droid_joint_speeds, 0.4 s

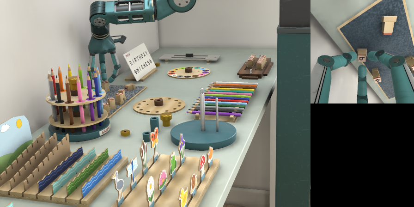R joints -16 22 67 -40 -82 -98, 518 50 53, 0 0 -100, -46 89 0, 26, tips 0 -22 153, 18 11 152, -18 11 153. Torso joints 812. Base. Camera -179 1640 515, 30 -90 -31, -95 -29 -6

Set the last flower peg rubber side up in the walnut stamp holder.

[0.00, 0.02, -0.13, -0.01, 0.07, 0.08, 0.81, 0.000, 0.000, 0.000, 0.000, 0.000, 0.000, 0.000, 0.000, 0.000, 0.000, 0.000, 0.000, 0.000]
